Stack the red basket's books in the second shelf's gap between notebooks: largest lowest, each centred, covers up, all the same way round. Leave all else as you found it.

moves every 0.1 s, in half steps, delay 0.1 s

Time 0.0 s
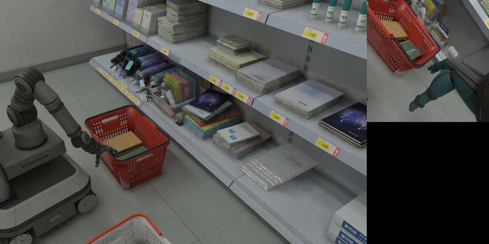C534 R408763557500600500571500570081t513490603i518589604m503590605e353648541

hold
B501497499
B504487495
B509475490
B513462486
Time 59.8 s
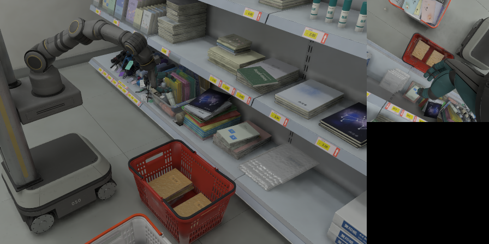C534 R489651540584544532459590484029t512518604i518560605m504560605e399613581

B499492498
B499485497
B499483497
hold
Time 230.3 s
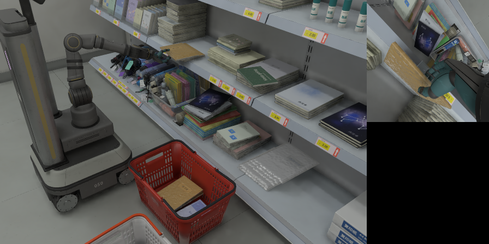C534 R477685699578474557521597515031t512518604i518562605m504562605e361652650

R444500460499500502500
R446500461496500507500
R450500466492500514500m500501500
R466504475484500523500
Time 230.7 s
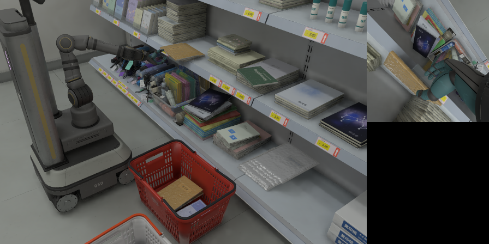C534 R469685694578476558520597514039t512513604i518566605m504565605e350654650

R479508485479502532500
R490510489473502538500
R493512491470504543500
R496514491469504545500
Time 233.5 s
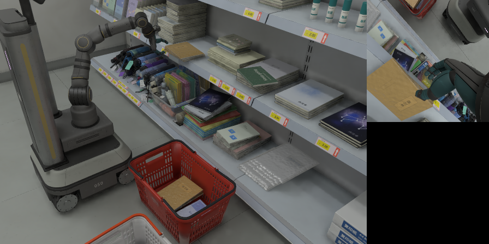C534 R473668694573545552463589474040t513513605i518566605m504566605e379657660

R491418483494500510500
R493446489496500507500
R497472494498500503500
hold
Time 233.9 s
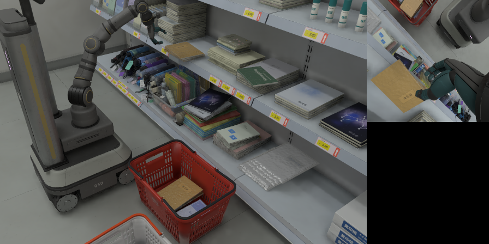C534 R472658692571550550459587471040t513513605i518566605m504566605e389658658

hold
hold
hold
R485514486501512510500t500494500i500505500m500505500
R470530473505522519500t500489500i500511500m500511500
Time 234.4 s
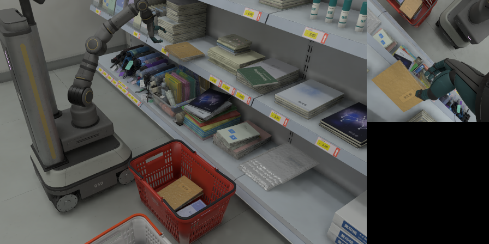C534 R471658691571551549458586472042t513512605i518567605m504567605e389658657

R456544460507532527500t500484500i500515500m500515500
R452550456508536530500t500483499i500514500m500517500
R451552453507538532500t500486498i500510500m500514500
R451552453507538532500i500508499
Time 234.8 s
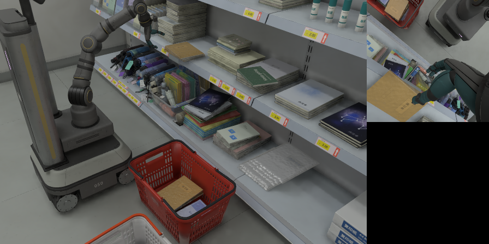C534 R465664686571558540444581483076t513495605i518583605m504584606e380656657

R451552453509538533500
R451552453509538533500
R451552453509538533500
R451552453509536533500
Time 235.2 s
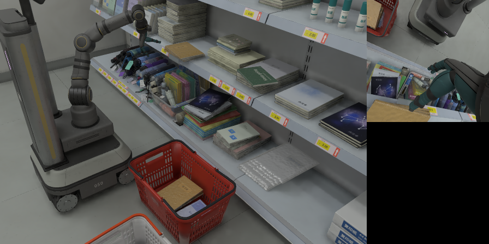C534 R456674677566570528427569502081t513489603i518589604m504590605e373654656

R451552453507536532500
R450552455507536532500
R451552453507538532500
R453552454509538533500
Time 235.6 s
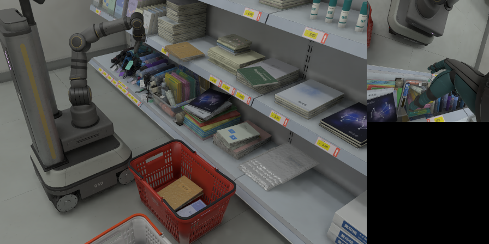C534 R449681670559578519419557518081t513489603i518589604m504590605e368653656

R453552454509538533500
R453552454509538533500
R454552452507536532500
R452552451507536532500
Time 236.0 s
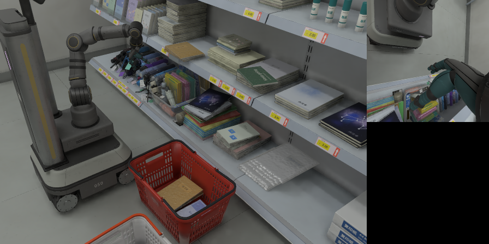C534 R441690662548587512417541537081t513489603i518589604m504590605e366654657

R454552452507536532500
R454552452509538533500
R454552452509538533500
R454552452509538533500
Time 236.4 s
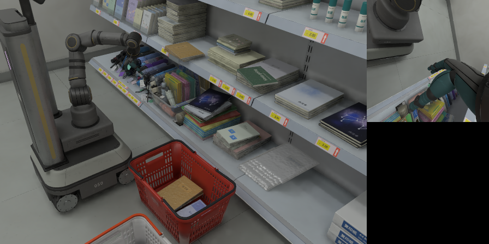C534 R432699653532594507421522558081t513489603i518589604m504590605e365655658

R454552452507536532500
R454552452507536532500
R452552451507536532500
R456550453507536532500e514492488
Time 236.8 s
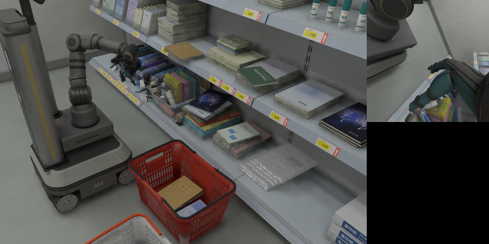C534 R426707647519598506430509571081t513489603i518589604m504590605e366655658

R469536466505526524500
R483520481
R492508493501506505500
hold
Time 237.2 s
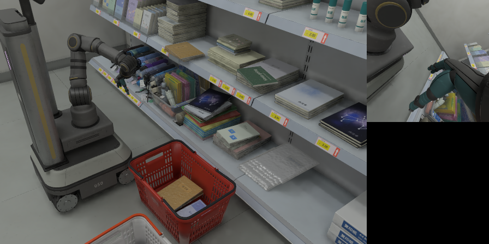C534 R420713641508599507440499580081t513489603i518589604m504590605e368654657

hold
hold
hold
R501492498e500494500
R501480498e500482500
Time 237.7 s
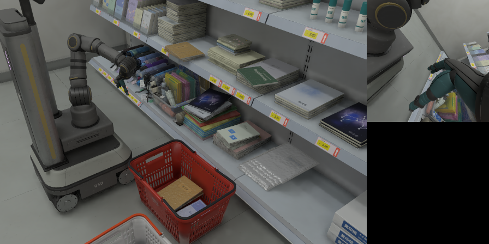C534 R420712641508599508441498581081t513489603i518589604m504590605e368654657

R501464498e500466500
R502450501e499454502
R502436501e499448502
R502436501e499446502
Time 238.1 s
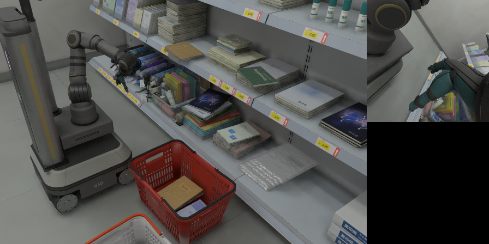C534 R420705641508599508441498581081t513489603i518589604m504590605e368648657

R500438500e499446502
R500444500e500444500
R500444500e500444500
R500444500e500444500
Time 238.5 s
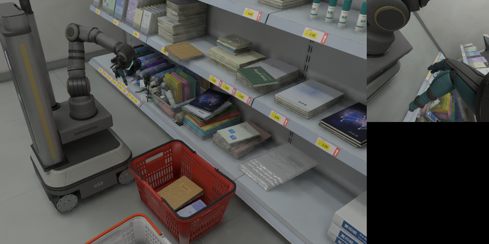C534 R420695641508599508441498581081t513489603i518589604m504590605e368639657

R502446501e500444500
R503444499e500444500
R503446499e500444500
R501444498e500444500
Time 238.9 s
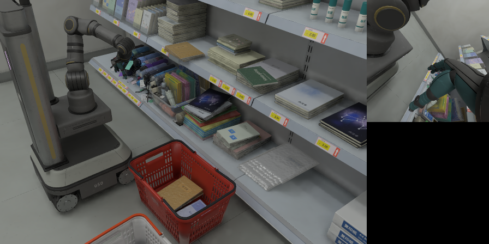C534 R420687641508599508441498581081t513489603i518589604m504590605e368630657

R500444500e500444500
R500444500e500444500
R500450500e500444500
R500460500e501444498
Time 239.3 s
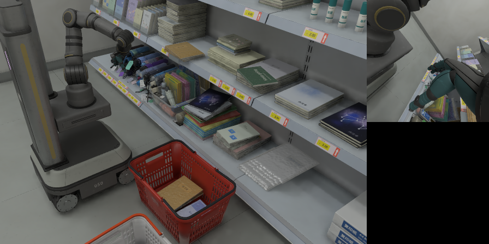C534 R420678641508599508441498581081t513489603i518589604m504590605e368622657

R502474501e501460498
hold
hold
hold
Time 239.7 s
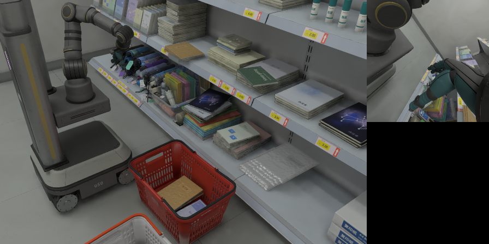C534 R420675642508599508441498581081t513489603i518589604m504590605e368617657

R501498498
B504501500
B514504500
B528508500
B541512500
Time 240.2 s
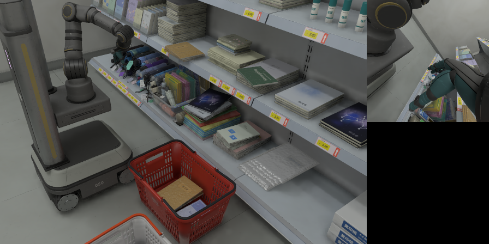C534 R422675644508599508441498581081t513489603i518589604m504590605e372616661

B550514501
B557516501
B560517501
B561518500
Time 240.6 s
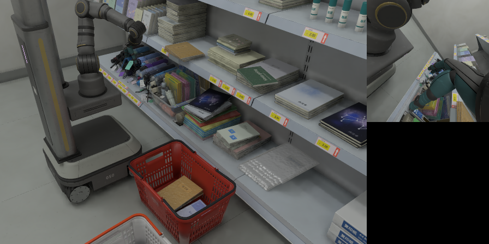C534 R439675665508599508441498580081t513489603i518589604m504590605e386616680

B558517500
B553515500
B544512501
B533509501
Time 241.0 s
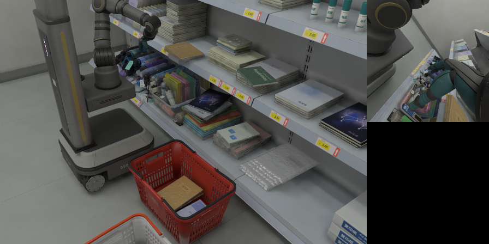C534 R452675682508599508441498580081t513489603i518589604m504590605e401617698

B520506500
hold
hold
hold
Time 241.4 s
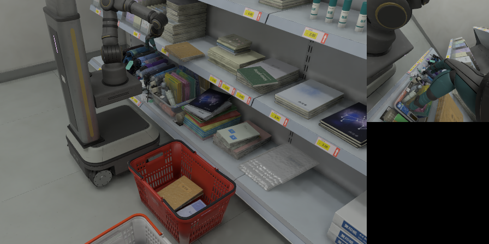C534 R456675688508599508440498580081t513489603i518589604m504590605e404617703

hold
hold
hold
Ri499500500m500491500
Ri497500500m500467492
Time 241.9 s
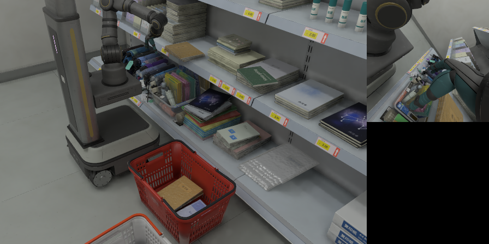C534 R456675687508599508440498580081t513489603i518589604m504588606e404617702

Ri496500500m501452473
Ri496500500m502460460
Rm502480467
Rm501495483
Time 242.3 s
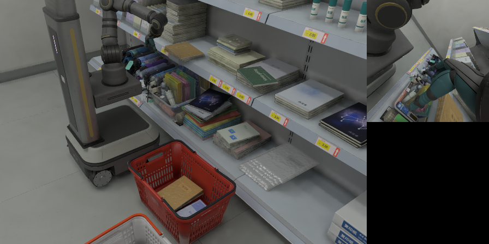C534 R456675687508599508440498580061t513489603i513588604m505537568e404617702

Rm500499494
hold
R509500505m500500499
R527500521
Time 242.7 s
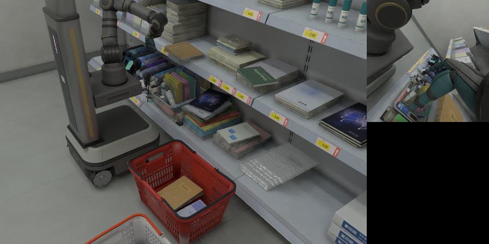C534 R456675688508599508440498580060t513489603i513588604m505536563e404616702

R552502538
R579504556e535476444
R596506569500500500500e550470420
R608504580e565480434
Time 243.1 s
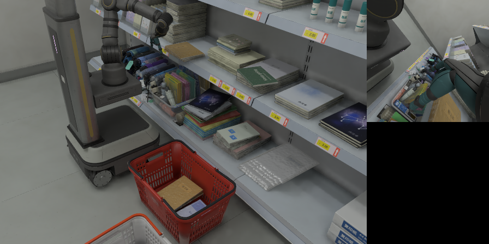C534 R466676695507600507440498580060t513489603i513588604m505537563e409614696

R616500587e582508488
R618500591
R621504590
R619508589
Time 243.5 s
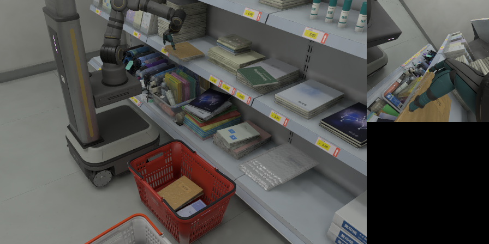C534 R484676709507600506440499580060t513489603i513588604m505537563e423617697

R619510589
R618510588e604574520
R617510585
R610510581
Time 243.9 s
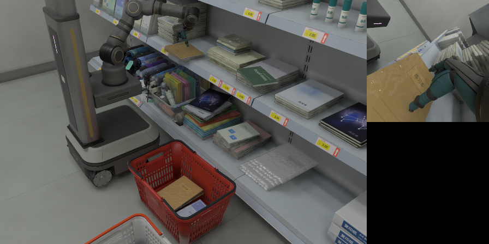C534 R502677723507600506440499580060t513489603i513588604m505537563e440629703

R595516570
R570530551
R543542533
R520544517
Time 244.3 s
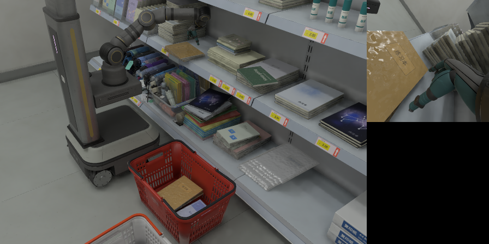C534 R515681732507600507440499580060t513489603i513588604m505537563e453641701

R504538505
R491524499
R483512497
R481504500
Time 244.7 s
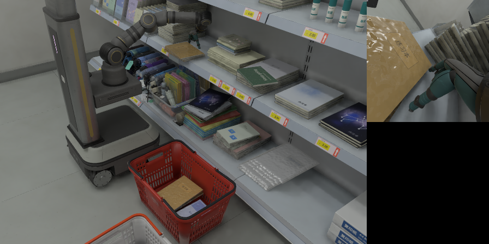C534 R515686733507599507440498580060t513489603i513588604m505537563e452641702

R481500500
R482500503i500502499
R482498503
R482500503i500503499
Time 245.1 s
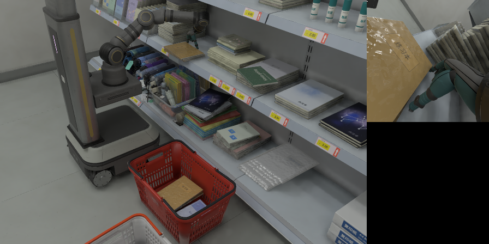C534 R512686733507599507440498580060t513489603i513586605m505537563e449639704

R483500501
hold
R496494502
R509482505i501501500
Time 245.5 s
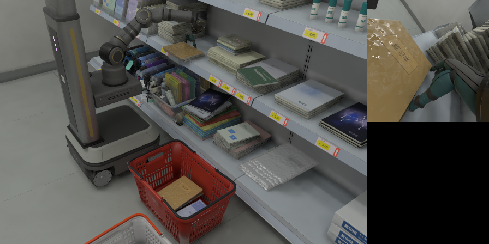C534 R510686733507599507440498580061t513489603i512590603m505537563e447637705

R512468500i501500500
R502458478i500499500
R479458448
R454468417
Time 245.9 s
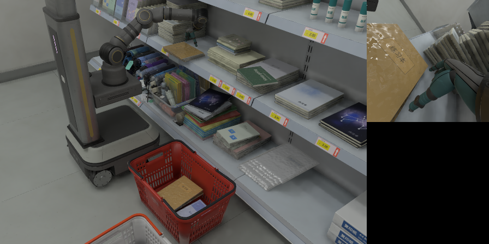C534 R510680731507599507440499580061t513489603i513589604m505537563e447636703

R431482397
R417494386
R410498382
R410500382499500502500
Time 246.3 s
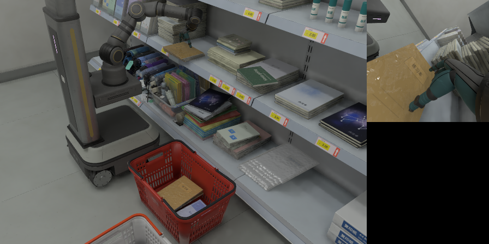C534 R499678714508599508441499581061t513489603i513589603m505537563e436624700

R411502387
R421508398
R436516416
R457532442
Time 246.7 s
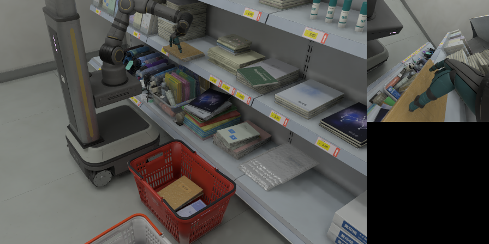C534 R485679696508599508441498581061t513489603i513589603m505537563e427616693

R477542468
R494540490
R506530501
R514518508
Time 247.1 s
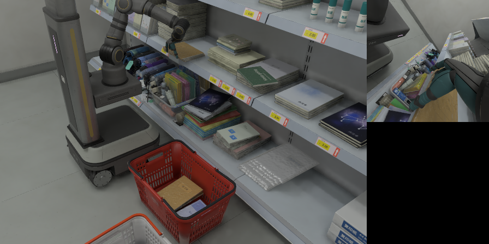C534 R484685694507599508441498581061t513489603i513589603m505537563e427616692

R517508510
R518502513
R516500512
hold
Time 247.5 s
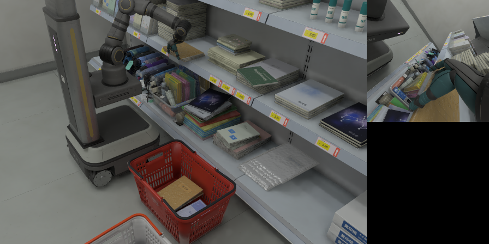C534 R486686696507599507441499580061t514489603i513589603m505537563e429618694

R503498502
R485490494t499501500e486492496
R469478486
R456464481
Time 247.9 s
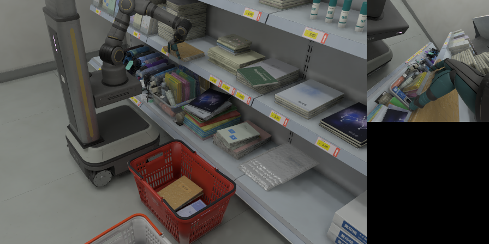C534 R485685695507599507441499581060t513490603i513589603m505537563e428617693

R449454479
R447446483e431464436
R448442486e430470438
R450442487e436480462
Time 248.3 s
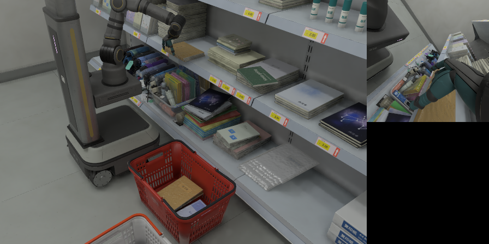C534 R477677692508599507441499581060t513490603i513589603m505537563e417611685

R452444488e449492504
R459452490e460502532
R473468495e474504531
hold
